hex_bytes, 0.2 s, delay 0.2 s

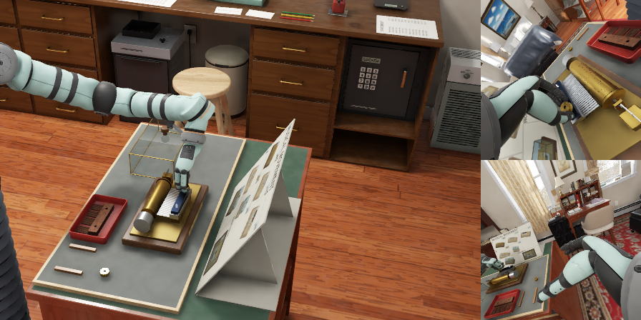R -531 815 825, 50 41 76, 80 10 -59, 81, tips 13 -10 103, 18 89 104, 3 90 105. L -113 992 1261, 0 100 1, 20 -1 98, 20, tips 13 -21 105, 19 -54 106, 3 -54 105. Base. Camera 1894, 2 58 81, 100 -4 0

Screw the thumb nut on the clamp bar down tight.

8008008008008008000008008008008008008008008008007FC8038047FB7FD29FA417FD7F48007F48087FF800800800800800800
